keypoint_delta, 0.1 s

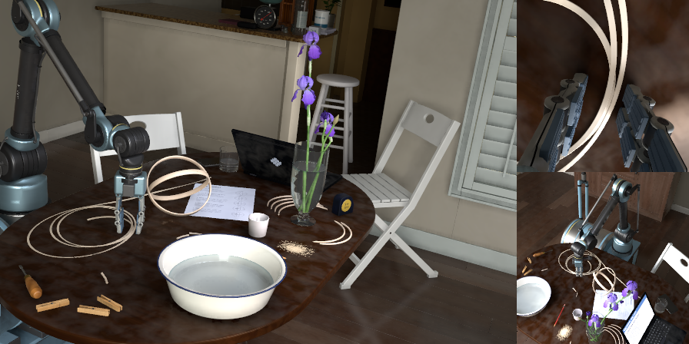R -305 794 1639, 0 100 0, 100 0 5, 41. Camera 1565, 3 34 94, 100 -9 0

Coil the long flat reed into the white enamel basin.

R500504500540501502460501498
